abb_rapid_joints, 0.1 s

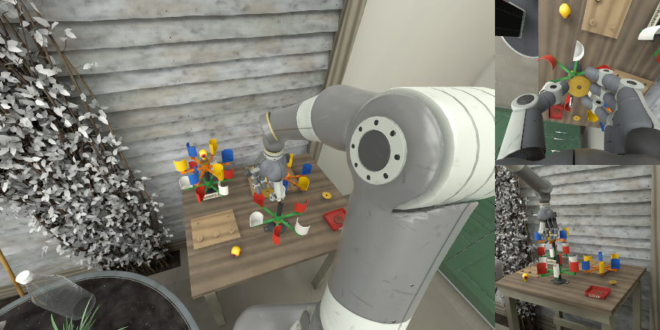R joints 15 10 24 115 -22 65 -31, 509 56 262, 0 1 -100, 91 41 1, 36, tips 0 -28 175, 30 21 177, 0 32 179, -30 19 176. Torso joints 785. Base. Camera 23 153 841, 74 -3 -68, -4 -100 0
MoveAbsJ [14.6,10.4,23.6,114.5,-22.5,65.4,-30.6], vmax, fine, tool0;
g_MoveTo 36.3;
Set_thumb [0.0,-27.6,175.1];
Set_index [30.3,21.0,176.8];
Set_middle [0.0,31.9,178.8];
Set_ring [-30.3,19.3,176.5];
Set_torso [785.5];
Set_base [0.0,0.0,0.0];

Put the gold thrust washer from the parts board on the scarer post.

MoveAbsJ [17.5,9.9,21.7,112.7,-23.1,68.3,-36.7], vmax, fine, tool0;
g_MoveTo 21.4;
Set_thumb [0.0,-19.5,172.8];
Set_index [30.3,21.3,176.9];
Set_middle [0.0,18.8,175.6];
Set_ring [-30.3,19.1,176.5];
